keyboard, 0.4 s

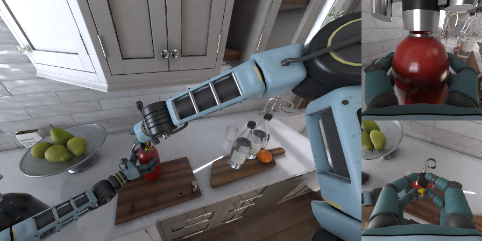R -143 321 346, -43 71 55, 79 0 61, 12, tips 18 -14 131, 19 14 131, -19 15 131, -19 -15 131. L -157 501 379, 64 0 77, 77 0 -64, 88, tips 19 50 132, 19 -55 132, -19 -58 131, -19 53 132. Base. Camera 663, 0 60 80, 100 0 0

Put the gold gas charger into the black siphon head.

R> a1 f13 w1 L> x15
